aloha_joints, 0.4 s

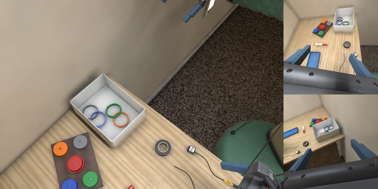R joints 1 58 34 141 -103 83 15, 547 -442 335, 76 31 -57, 37 -93 -1, 110. L joints 118 62 -106 138 70 -48 -159, 632 136 326, 58 -48 -66, -80 -50 -34, 110. Torso joints 613. Camera 836 190 986, -12 -45 -88, -97 25 0
[2.057, 1.083, -1.855, 2.402, 1.228, -0.839, -2.773, 1.00, 0.018, 1.013, 0.597, 2.461, -1.803, 1.448, 0.265, 1.00, 0.613]

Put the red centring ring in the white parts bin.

[1.973, 0.920, -1.862, 2.250, 1.127, -0.826, -2.597, 1.00, 0.017, 1.011, 0.602, 2.463, -1.801, 1.451, 0.264, 1.00, 0.613]
